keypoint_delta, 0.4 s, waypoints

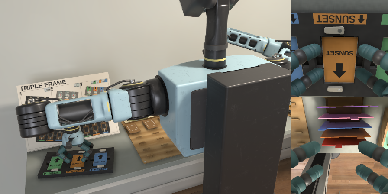R 274 486 1169, -1 100 0, 95 1 32, 45, tips 19 -30 115, 19 30 115, -19 30 115, -19 -30 115. L -315 704 929, 2 99 -11, -100 1 -6, 44, tips 19 30 115, 19 -30 115, -19 -30 115, -19 30 115. Base. Camera 726, -2 42 91, 100 5 0

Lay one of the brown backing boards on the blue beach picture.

R500500500i500499500m500500500r500500500 L500495500495499499504499500t500501500i500500500m500500501r500500500
